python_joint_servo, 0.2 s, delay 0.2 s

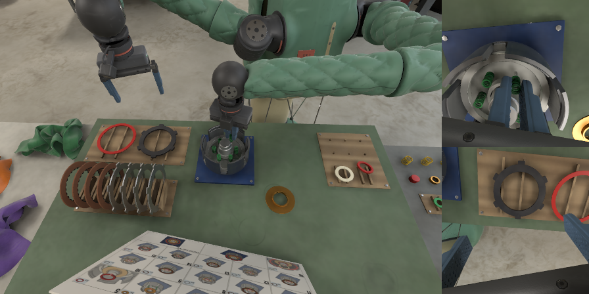R joints 54 130 -40 125 120 -93 5, 326 -666 231, 0 0 -100, 0 -100 0, 110. L joints 107 -16 -89 94 -74 85 -107, 432 -430 90, 0 0 -100, 59 81 0, 11. Torso joints 476. Camera 839 -536 629, -56 10 -82, 24 97 -5
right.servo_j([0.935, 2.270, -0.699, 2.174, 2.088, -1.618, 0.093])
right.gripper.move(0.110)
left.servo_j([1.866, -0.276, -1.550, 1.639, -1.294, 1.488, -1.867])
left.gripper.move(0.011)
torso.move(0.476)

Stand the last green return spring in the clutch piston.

left.servo_j([1.846, -0.280, -1.574, 1.646, -1.316, 1.468, -1.861])
left.gripper.move(0.000)
